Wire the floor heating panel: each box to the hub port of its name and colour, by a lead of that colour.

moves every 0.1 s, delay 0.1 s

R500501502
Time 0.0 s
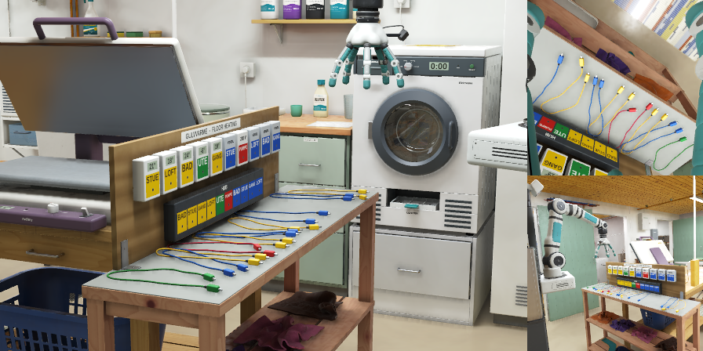C510 R566539793500600500433500426158t500410647i585472647m553573647r447573647l415472647e656450763

B502500502
B509502506
B518503513
B527505520
R497503503 B535507525
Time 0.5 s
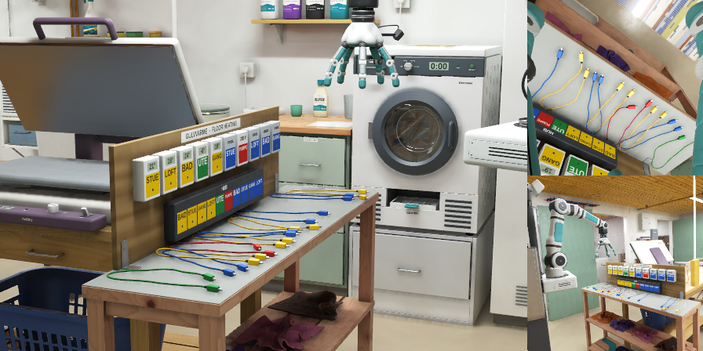C510 R561538792500600500435500424158t500410647i585472647m553573647r447573647l415472647e653450765

B542509530
B547509534
B551510537
R503500500 B555511538
B558512539
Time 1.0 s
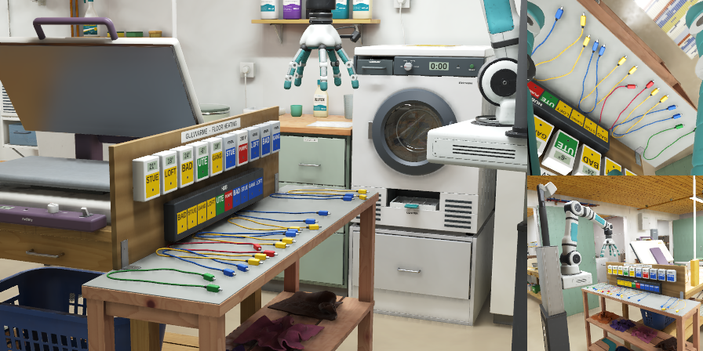C510 R533540791501600500445500417158t500410647i585472647m553573647r447573647l415472647e632450772

B554512539
B549511537
B545510534
B540508531
B534506526
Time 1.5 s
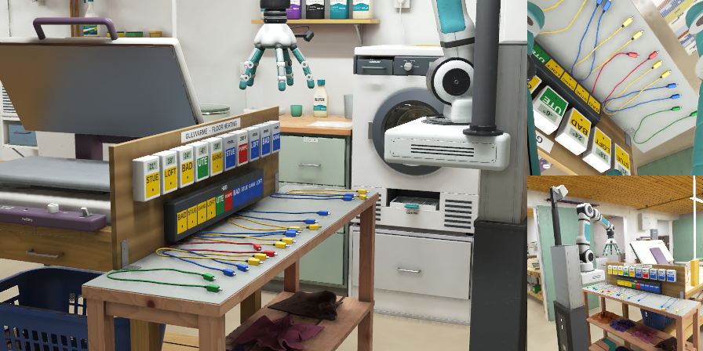C510 R505539782500600500457500410158t500410647i585472647m553573647r447573647l415472647e606450778

B527505520
B518503513
B509502507
hold
hold
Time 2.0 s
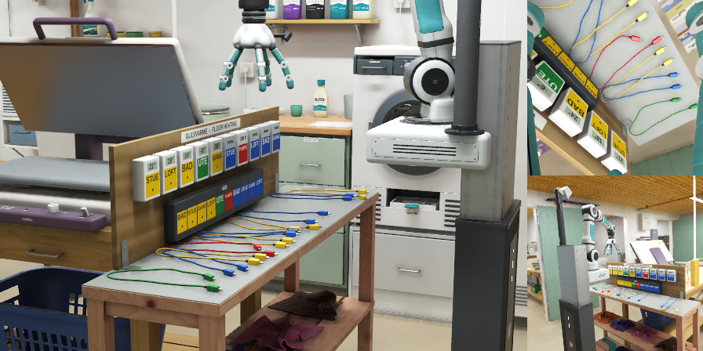C510 R495539778500600500462500408158t500410647i585472647m553573647r447573647l415472647e594450779

hold
hold
hold
hold
hold
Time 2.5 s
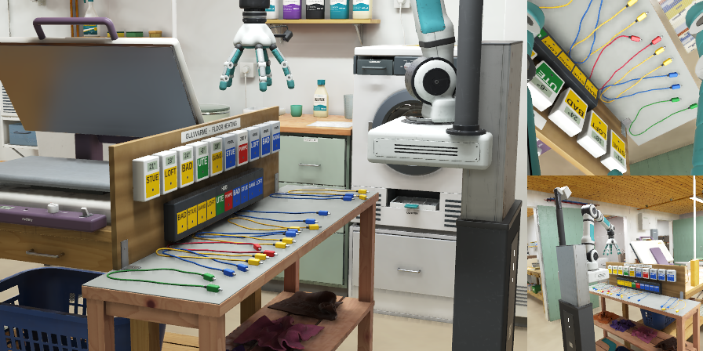C510 R495539778500600500462500408158t500410647i585472647m553573647r447573647l415472647e593450779

R502500499500501500500
R501501488500505500500
R500502476500509499500
R500504466501513499500
R500507461501516498500
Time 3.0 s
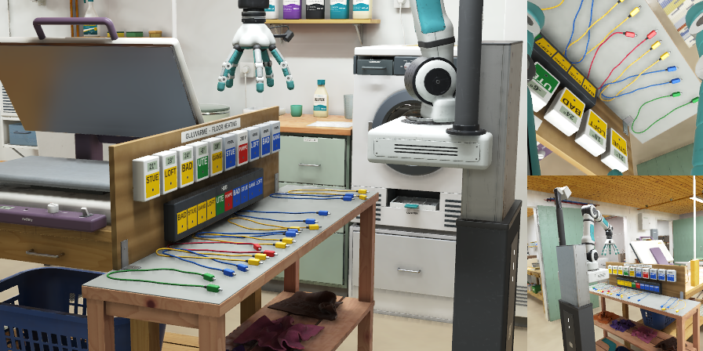C510 R494539770501600501453501412158t500410647i585472647m553573647r447573647l415472647e592450779

R500510459500517498500
R500512459500517498500
R500515458500517499500
R500517457500518499500
R500520457499518498500
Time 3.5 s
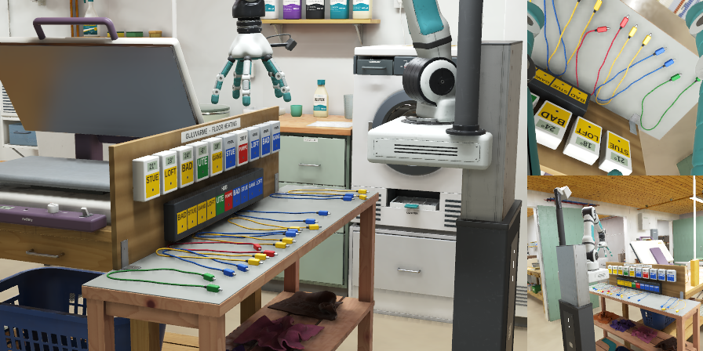C510 R494545748504600502428504431158t500410647i585472647m553573647r447573647l415472647e585451774

R500523458499517498500
R500526460499516498500
R500527461499516499500
R501527464499515499500
R501526467499514499500
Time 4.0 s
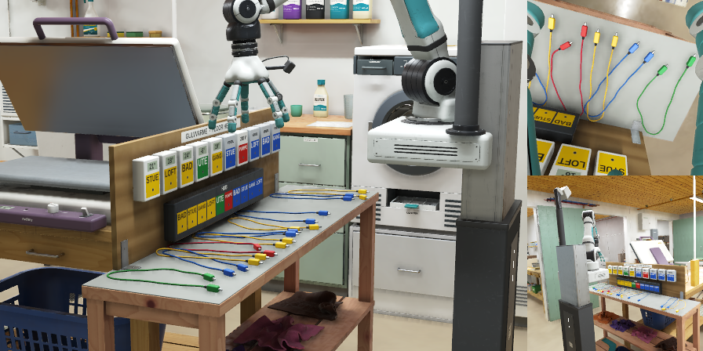C510 R493558725508600499410507456158t500410647i585472647m553573647r447573647l415472647e575456766

R501524472499512499500
R501522476499510499500
R500518481499508500500
R501515485499506500500
R501509491499504500500
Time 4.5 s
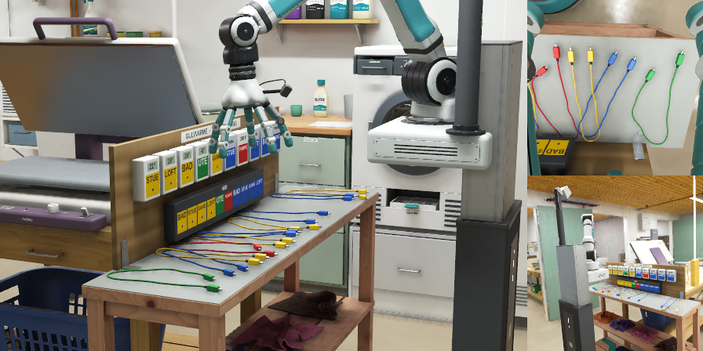C510 R493570711509600497404508474158t500410647i585472647m553573647r447573647l415472647e567461758

hold
hold
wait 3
R502500501
hold
hold
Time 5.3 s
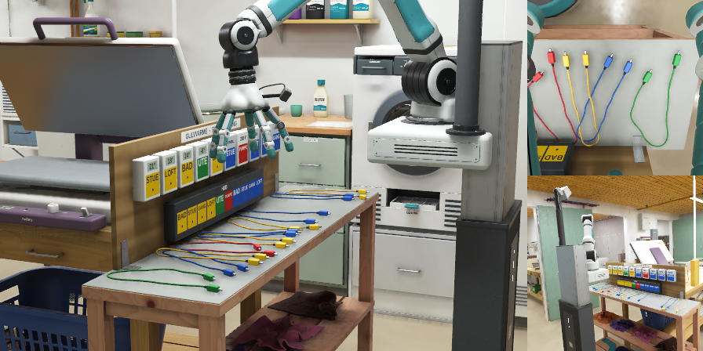C510 R493571710510599496403508477158t500410647i585472647m553573647r447573647l415472647e566462757

R502501501
hold
R502500503
R506500513
R511500525
R516500536
R519500542
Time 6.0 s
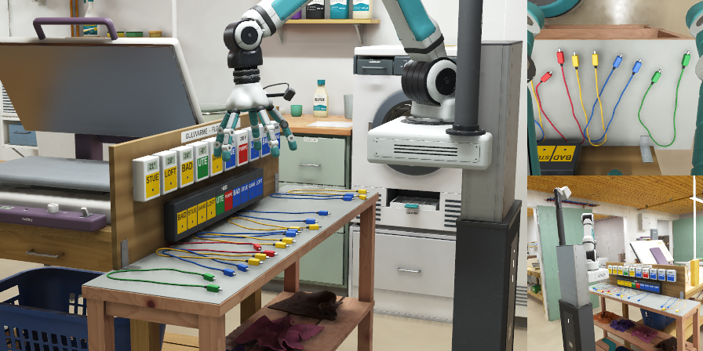C510 R496571717509599496403508477158t500410647i585472647m553573647r447573647l415472647e568460760

R520501546
R520501548
R521500549
R521500549
R521500549
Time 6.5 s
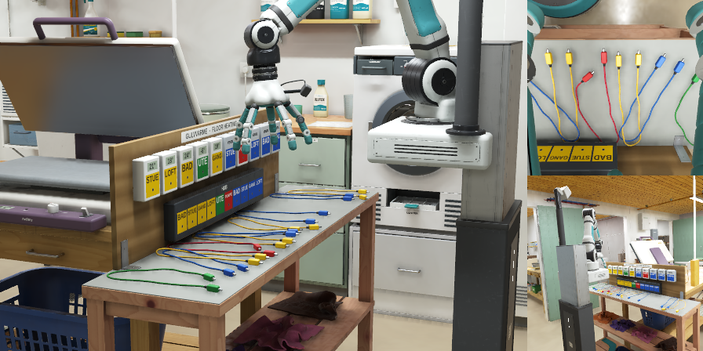C510 R506571742509599495403508476158t500410647i585472647m553573647r447573647l415472647e580453770

R520501548
R520501548
R521501549
R521500549
R521500549
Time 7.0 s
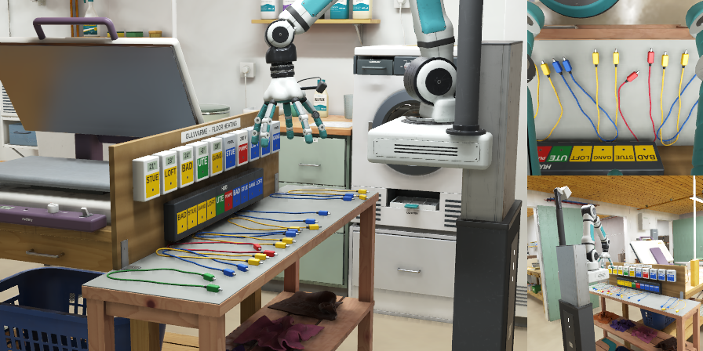C510 R517571768509599495403508477158t500410647i585472647m553573647r447573647l415472647e592450778

R519501546
R518501543
R516501538
R514500534
R512501529
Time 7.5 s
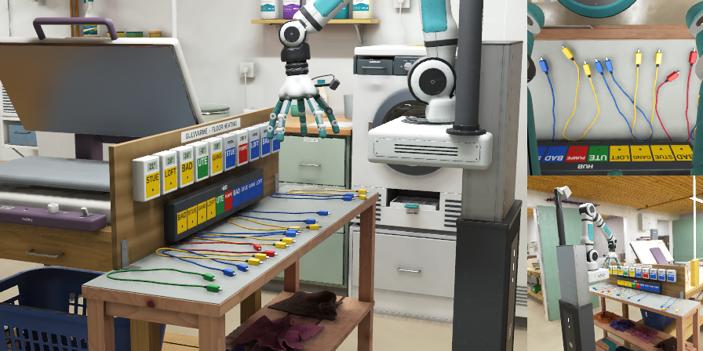C510 R526571790509599495403508476158t500410647i585472647m553573647r447573647l415472647e601449780

R510501523
R506501513
hold
hold
hold
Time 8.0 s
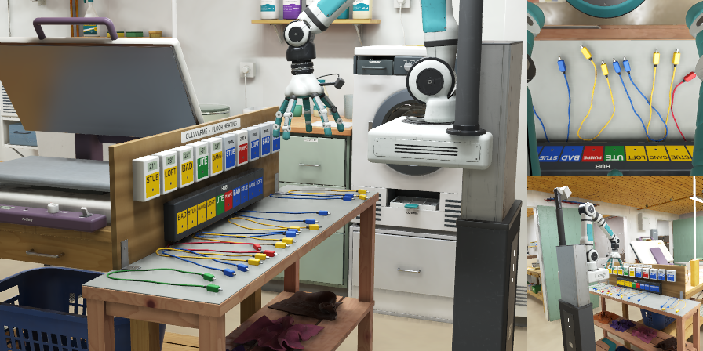C510 R529571798509599496403508476158t500410647i585472647m553573647r447573647l415472647e603449780

hold
hold
R500501501
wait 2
R501501501
hold
R502501503
R506501513
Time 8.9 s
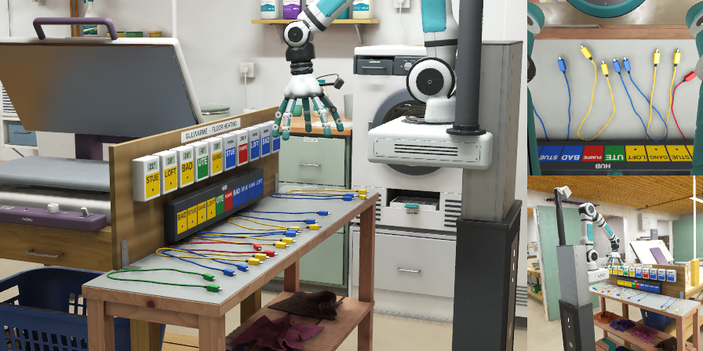C510 R529571798510599496403508477158t500410647i585472647m553573647r447573647l415472647e602449780

R511500524
R515500534
R517500540
R519501544
R520501546
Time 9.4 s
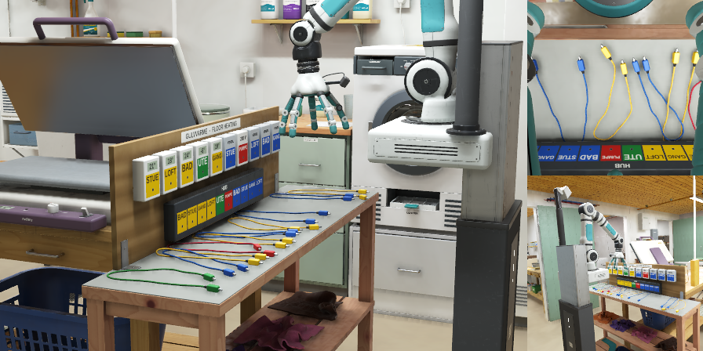C510 R534571811509599496403508476158t500410647i585472647m553573647r447573647l415472647e603449781

R520500547
R520500547501499500500
R520500547
R520500547
R520500547
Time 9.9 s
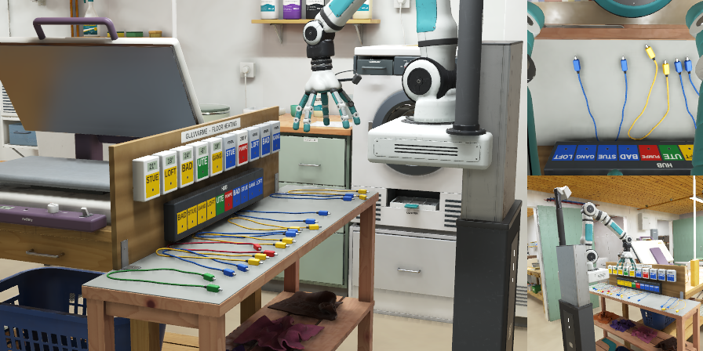C510 R545571836509599495403508476158t500410647i585472647m553573647r447573647l415472647e601449784

R520501547
R520501547
R520500547
R519500544
R517501541
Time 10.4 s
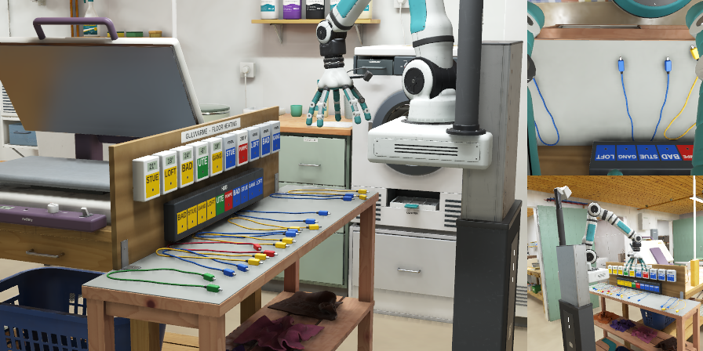C510 R555570861509599495403508476158t500410647i585472647m553573647r447573647l415472647e596451794

R515501536
R514500531
R512500526
R510500521
R506501512
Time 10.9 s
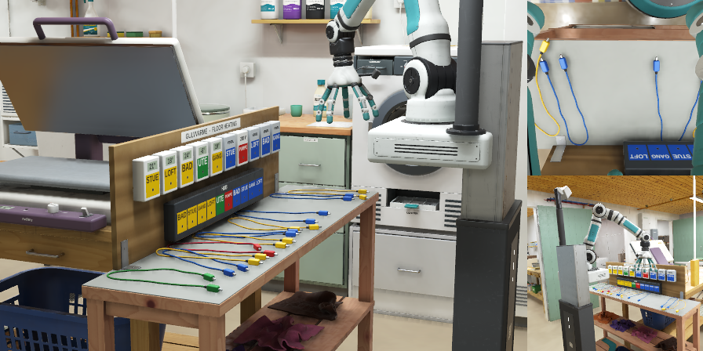C510 R563570879509599496403508476158t500410647i585472647m553573647r447573647l415472647e594453804

hold
hold
hold
hold
hold
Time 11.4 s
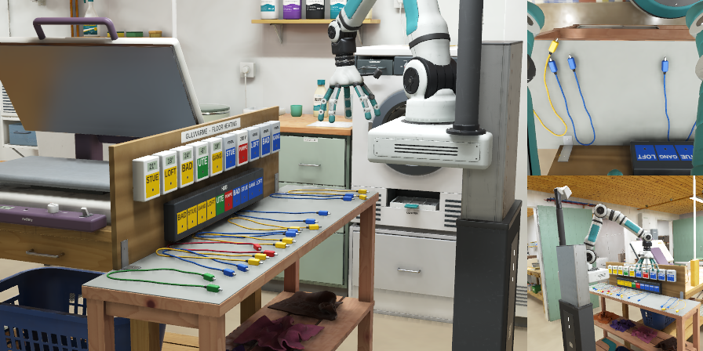C510 R565570882509599496403508476158t500410647i585472647m553573647r447573647l415472647e594454806

R500500498
hold
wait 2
Rt500501500
Rt500517507i492503504m495493504r505493504l508504504
Rt500550510i475510509m484479509r517479509l524511509
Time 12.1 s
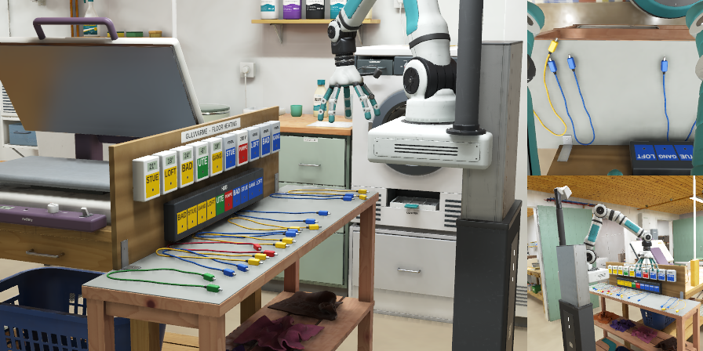C510 R564570882509599496403508476158t500410647i585472647m553573647r447573647l415472647e594454806

Rt500579501i454519510m471460510r531461510l545520509
Rt500592478i454519506m471461506r531462506l545520506
Ri462515500m475467500r526468500l538516500
Rt500531483
Ri493503499m495494499r505494499l508503499
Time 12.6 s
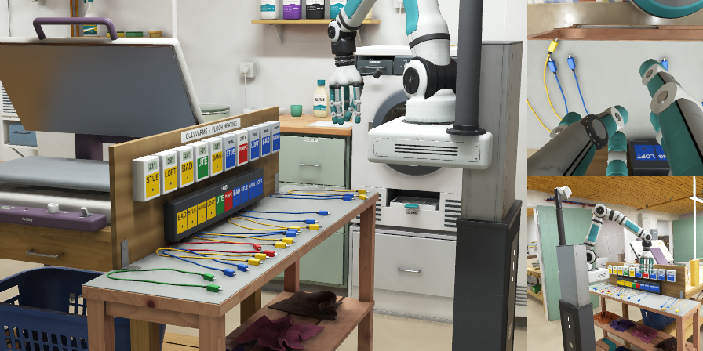C510 R564570882509599496403508476043t500514639i536492657m522531657r480532657l462494657e594454806

Rt500501499i497501497m498497497r501497497l504500497
Rt500494504i494500486m497495486r502495486l506499486
Rt500482511i495498467m498496467r500495467l505496467
Rt500480512i499496459m501500459r498499459l501495459
Ri506496469m503505470r497504467l494495469
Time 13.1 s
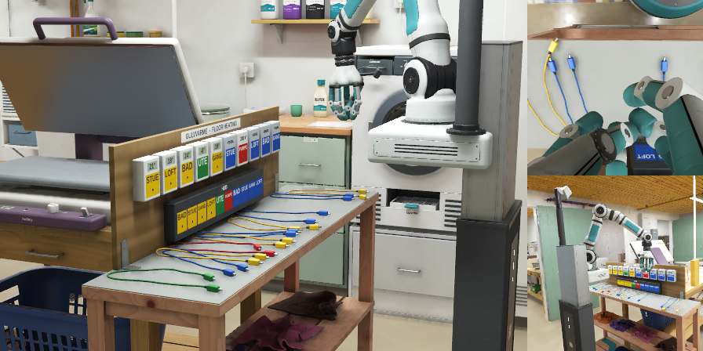C510 R564570882509599496403508476023t500517636i519497640m512516641r488517641l481497640e594454806

Ri507497485m501503483r499503483l493496485
Rm503504497r497504497l496498495
Ri503499498m502503497r498503498l497499498
Rt500507493i493502502l507503502
Rt500518483i493502502r499501499l507502502
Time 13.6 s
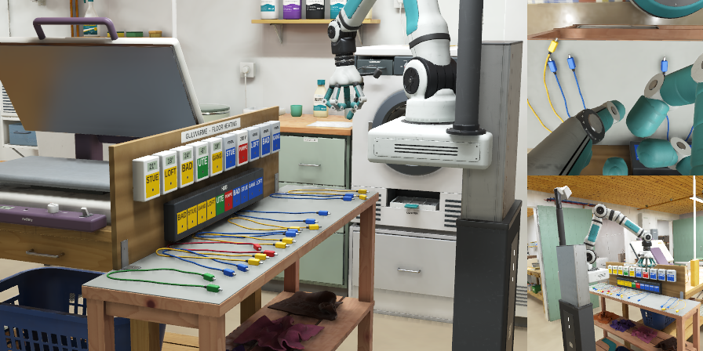C510 R564570882509599496403508476018t500500646i525492609m515521610r485521610l475492609e594454806

Rt500518482i502499506l497499506
Rt500515481i510497508l490497508
Rt500509482i510497508l490497508
Rt500506483i507498507l494498507
Rt500504483i504498506l496499506
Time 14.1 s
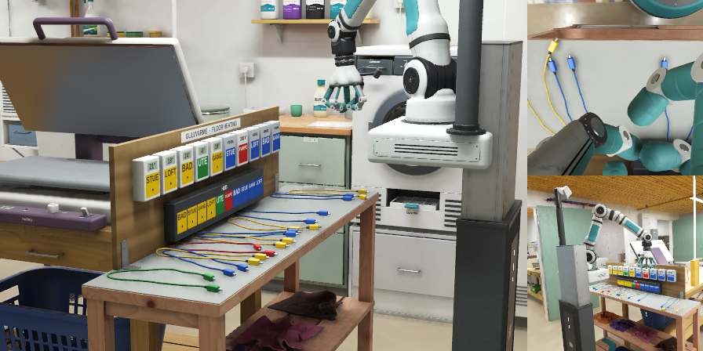C510 R564570882509599496403508476036t500524620i528491618m516522608r484522608l472491618e594454806

Rt500503486i503499505l497499505
Ri503499505l497499505
Ri504499505l497499505
Ri504499505l497499505
Ri504499505l496499505
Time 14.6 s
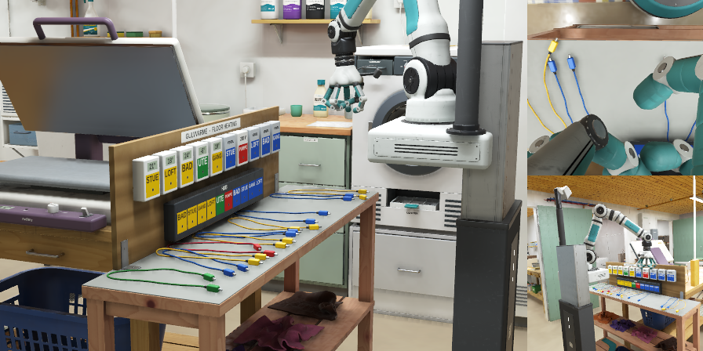C510 R564570882509599496403508476039t500528601i533489627m516522608r484522608l467489626e594454806

Ri504499505l496499505
Ri493502503l507502503
Ri493502503l507502503
Ri493502503l507502503
Ri493502502l507502502
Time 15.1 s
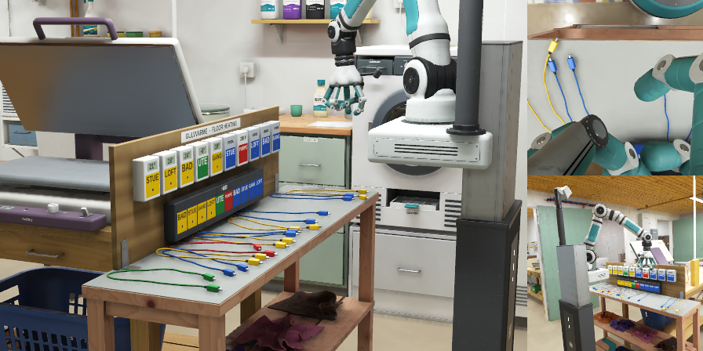C510 R564570882509599496403508476039t500528600i533490634m516522608r484522608l468490633e594454806

Ri493502502l507502502
Ri492502502l508502502
Ri492502502l508502502
Ri492503501l508503501
Ri492503501l508503501
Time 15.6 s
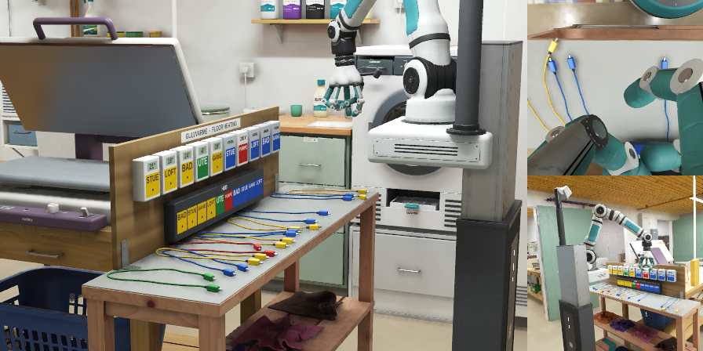C510 R564570882509599496403508476039t500528600i523492638m516522608r484522608l478492637e594454806

Ri492503501l508503501
Ri494502501l506502501
Ri498501502l502501502
Ri501500503l499500504
Ri502499504l497499504 B500499500
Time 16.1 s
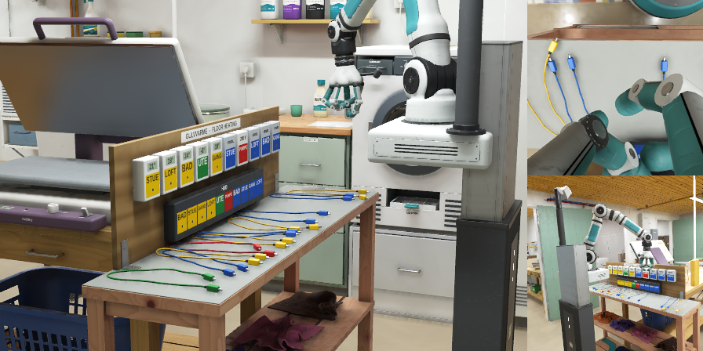C510 R564570882509599496403508476039t500528600i514496640m516522608r484522608l487496639e594454806

Ri503499504l496499504 B498492500
Ri504499504l496498504 B495480500
Ri503499503 B492467500
Rl498499502 B491459500
R502502502 B491458500
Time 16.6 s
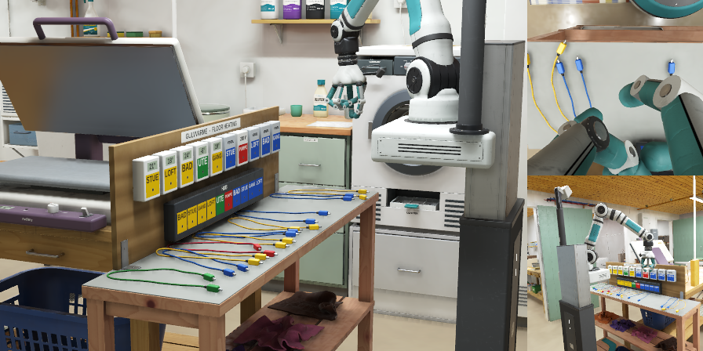C510 R569570887510599497403508476039t500528600i519494646m516522608r484522608l481494646e598454812

B492465500
B495478500
hold
hold
hold
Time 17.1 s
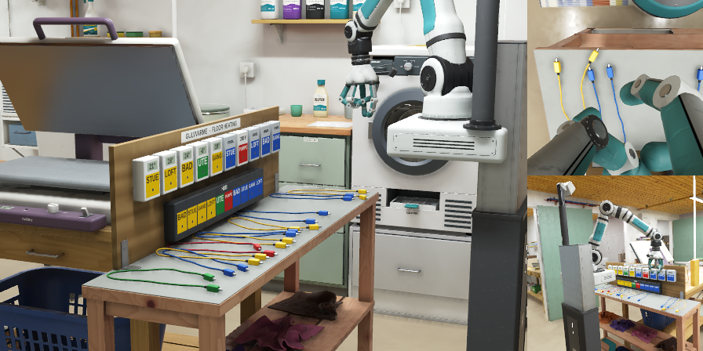C510 R578570902509600496403508476039t500528600i519494647m516522608r484522608l481493647e607454825

hold
hold
hold
hold
hold
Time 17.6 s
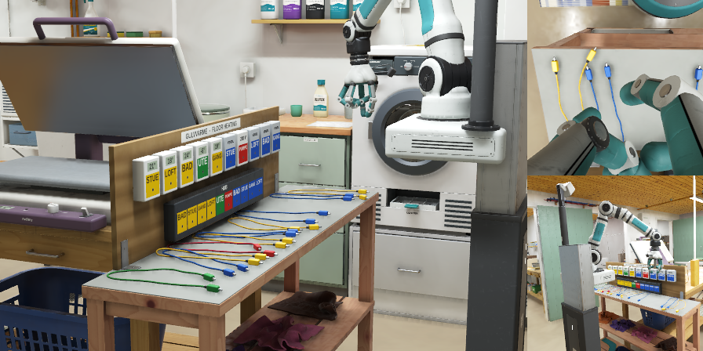C510 R577570901509599496403508476039t500528600i519494647m516522608r484522608l481493647e607454825

hold
R501497499e501496499
R501490500e501489499
R501482500e501482499
R501477500e501478497
R500475499e501477497
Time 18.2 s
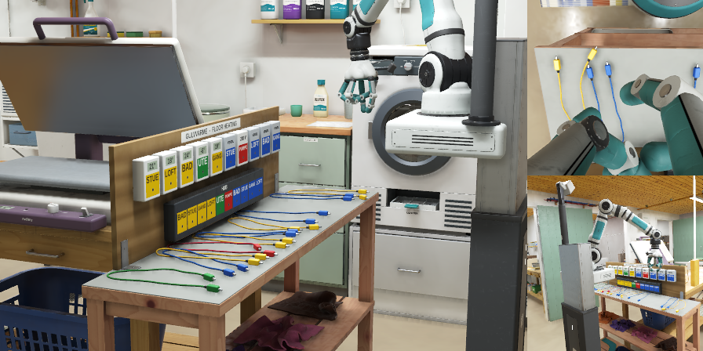C510 R578566901509599496403508476039t500528601i519494647m516522608r484522608l481493647e607450824

R500477499e501477498
R501482499e500478500
R501491500e499484502
hold
hold
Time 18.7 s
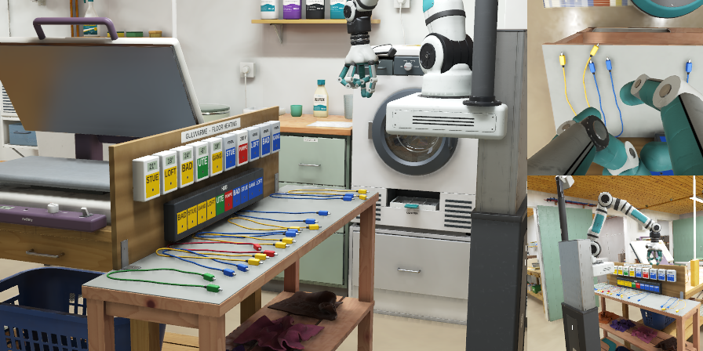C510 R578555901509599496403508476039t500528600i519494647m516522608r484522608l481493647e607439825

hold
hold
R497507505501503496500
R493515510503507493500
R489527513503508492500
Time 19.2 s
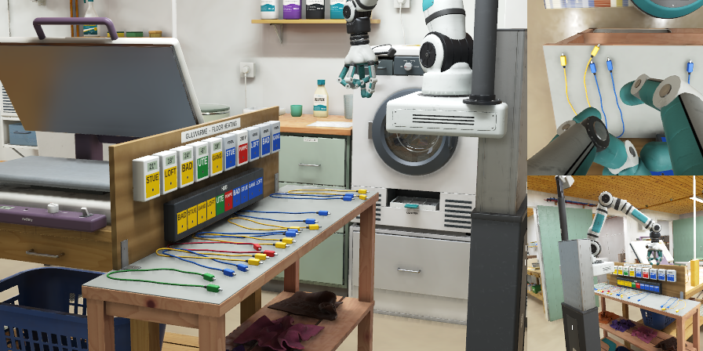C510 R577556901511599497403510477039t500528601i519494647m516522608r484522608l481493647e606439826

R489535514502508492500
R490543514502508491500
R490549514503508492500
R491552514502507492500
R492553513502506493500
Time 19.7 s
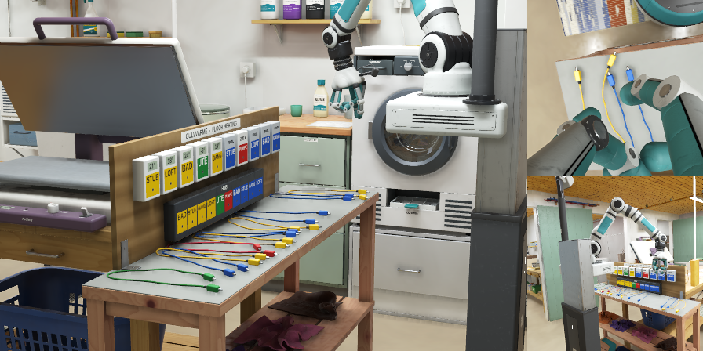C510 R572575909526596498404526493039t500528600i519494647m516522608r484522608l481493647e594450843

R492553512502506493500
R493553510501507493500
R493553509501507493500
R494552509501506493500
R495548508501506494500
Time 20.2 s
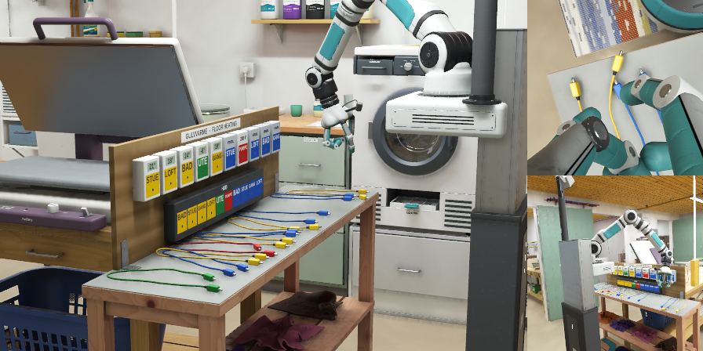C510 R568603915540592495408540505039t500528600i519494647m516522608r484522608l481493647e580472860

R496544506501506494500
R497537504501505495500
R497532503501505495500
R498525502500504496500
R500519500500503496500
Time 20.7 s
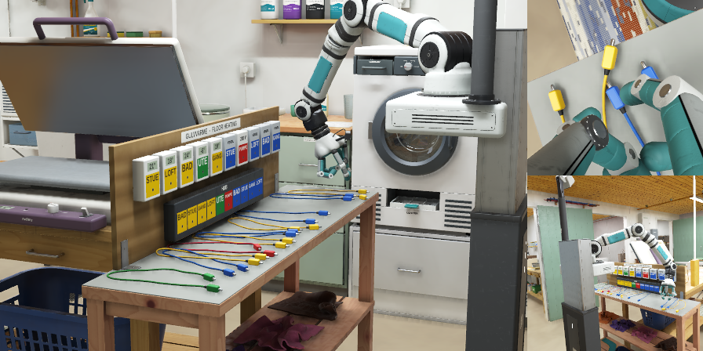C510 R565625919549587491415550515039t500528600i519494647m516522608r484522608l481493647e572495868

R501510500
hold
R500500499500501500500
hold
hold
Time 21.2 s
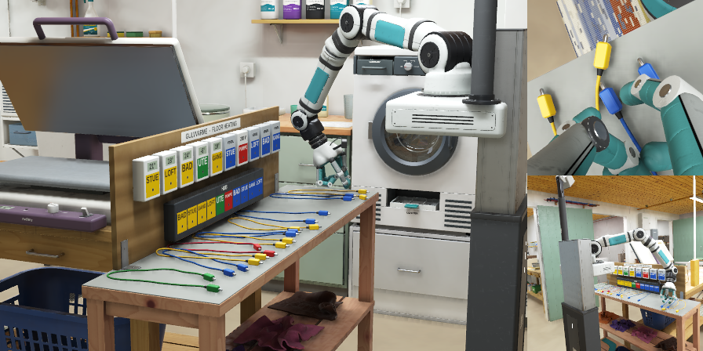C510 R565630919552585489417553518039t500528600i519494647m516522608r484522608l481493647e571502870

R502506505501499501500
R503511509
R503516507500499500500
R501517503500499500500
R501516500
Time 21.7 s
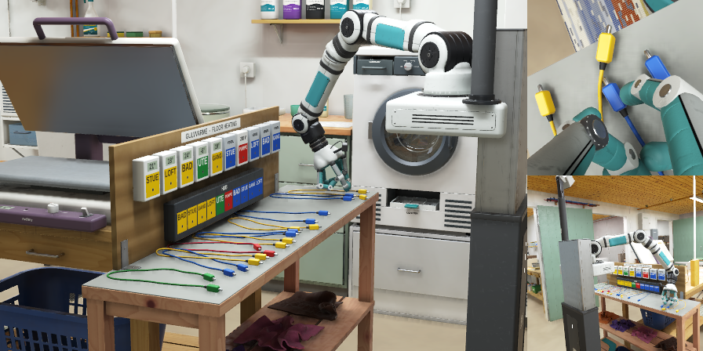C510 R566634922552585489417553517039t500528600i519494647m516522608r484522608l481493647e571506871

R501512500
R501507499
hold
hold
Ri489504497l510505497
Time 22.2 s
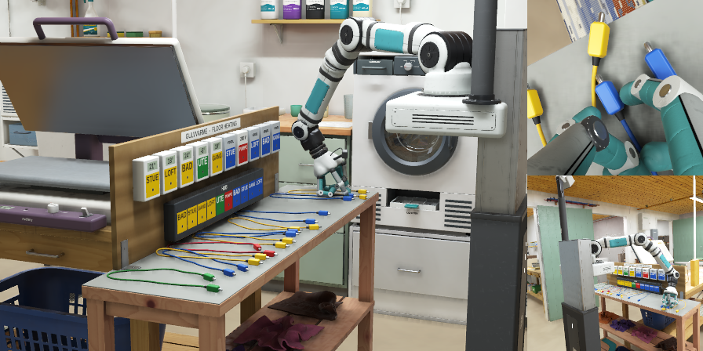C510 R566639922552585490417553517039t500528600i519494647m516522608r484522608l481492646e571511872

Ri484505491l515507491
Ri484505490l516506491
Ri484505489l516505489
Ri484504489l516503489
Ri484503489l516502489
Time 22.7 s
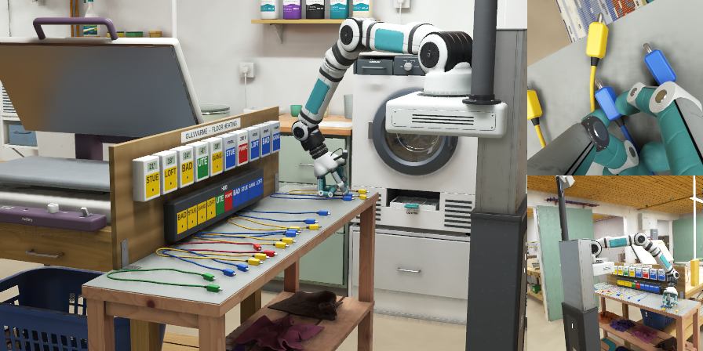C510 R566639922552585490417553517039t500528601i512498643m516522608r484522608l488498643e571511872

Rl516501490
Ri484502490
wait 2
R494497502501503502500
R488492505501506503500
R485487507502511504500
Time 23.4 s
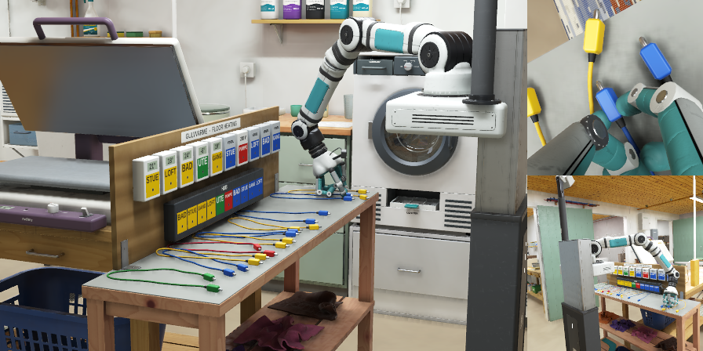C510 R564638923550586489416551520039t500528600i512498643m516522608r484522608l488499643e571511872

R485485507502516505500
R485482508502519504500
R486480508502520503500
R486478507502520503500
R486477506502519503500
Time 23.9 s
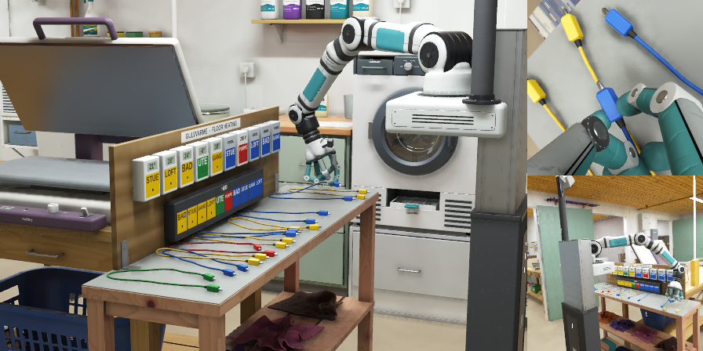C510 R555629927539589478424545546039t500528600i512499643m516522608r484522608l488499643e572510873

R485476503502519502500
R485477500501520501500
R485477498501520501500
R486478497501519501500
R486478494501519500500
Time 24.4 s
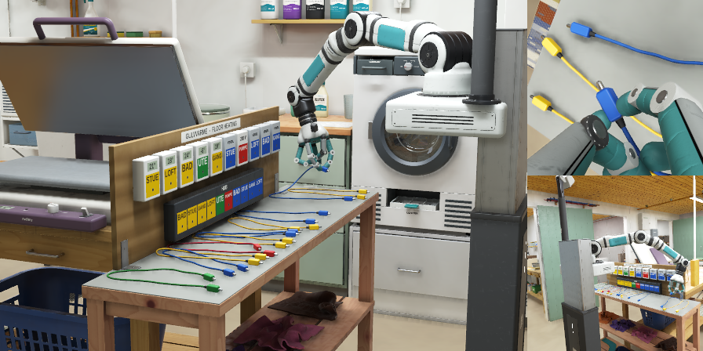C510 R547617928527591469444541572039t500528601i512499643m516522608r484522608l488499643e574506873

R487480492501520500500
R487482490501520500500
R488484488501519500500
R488487486500519500500
R489490485500520500500
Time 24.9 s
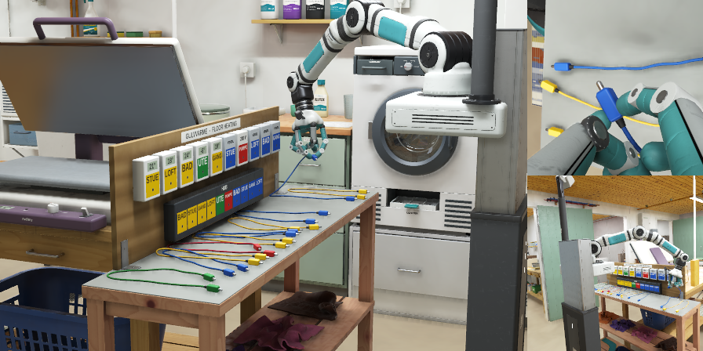C510 R539607923515592463473539588039t500528600i512499643m516522608r484522608l488499643e575498871

R491495484499520500500
R491497483499519500500
R492500481499519500500
R493500480499519499500
R495500479499520499500
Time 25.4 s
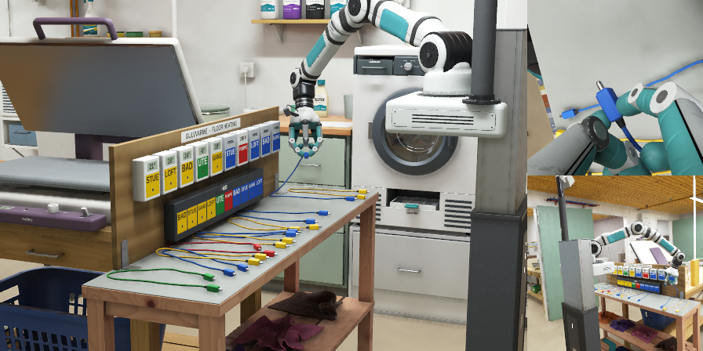C510 R534605914501591459507541591039t500528601i512499643m516522608r484522608l488499643e576490869

R495500479499520500500
R494501478498519501500
R494501478498519501500
R494503479498519500500
R495505479498519500500
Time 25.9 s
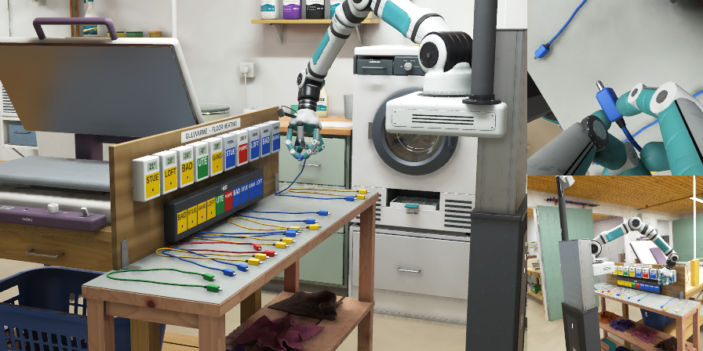C510 R530605903487590459539543582039t500528600i512499643m516522608r484522608l488499643e578481865

R495507479498520501500
R495508479498520501500
R494509480498519501500
R494511481498519501500
R493512483498519502500
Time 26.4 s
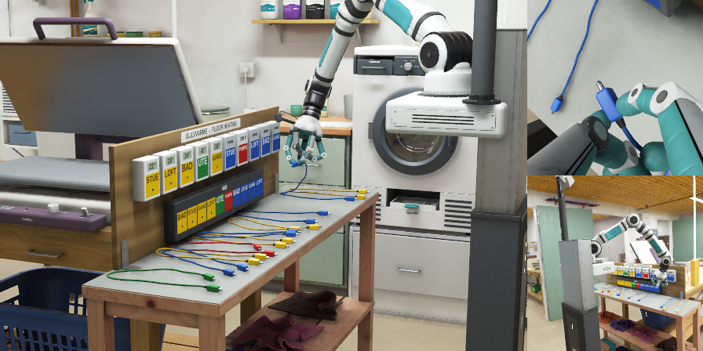C510 R526609893472588463564546561039t500528601i512499643m516522608r484522608l488499643e578476862

R492513484498519502500
R492513484499519502500
R491514485499520502500
R491514487498520502500
R491514489498519503500
